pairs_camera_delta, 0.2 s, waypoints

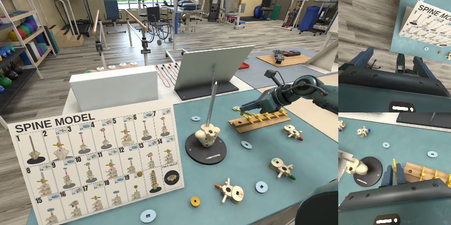R 304 -20 640, -52 26 81, 67 -46 58, 12. L -387 30 197, 0 79 62, 95 -19 25, 110. Base. Head -18 38. Camera 525, 0 -79 -62

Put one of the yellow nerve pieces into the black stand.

R: position x=-14 y=+6 z=-20 rotation rx=-0.3 ry=-8.0 rz=-6.3 grip=-12 | base forward=+0 left=+0 turn_left=+0.0
